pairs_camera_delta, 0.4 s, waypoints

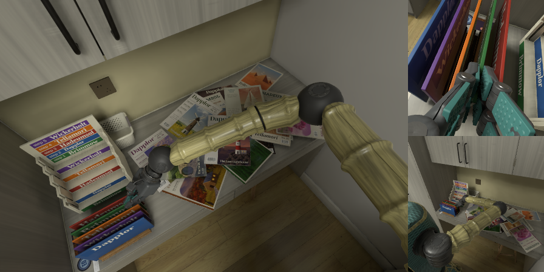R -261 238 792, -56 71 43, -50 -70 51, 5. Base. Camera 909, -7 -56 -83

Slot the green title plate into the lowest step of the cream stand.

position x=-1 y=-8 z=-12 rotation rx=+0.0 ry=-0.3 rz=+0.3 grip=-5 | base forward=+0 left=+0 turn_left=+0.0
